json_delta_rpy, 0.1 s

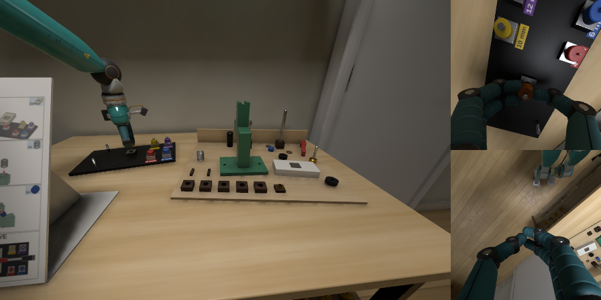R 332 -272 336, 0 1 -100, 0 100 1, 0, tips 0 -7 145, 12 3 146, -12 3 146. L 364 616 44, 2 3 -100, -37 -93 -3, 14, tips 0 17 129, 12 -14 131, -12 -13 130. Base. Head 37 26. Camera 181 55 266, 72 54 -44, 60 -80 0

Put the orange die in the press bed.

{"left": {"position": {"x": 0.1, "y": -0.9, "z": -2.2}, "grip": 0.00}}
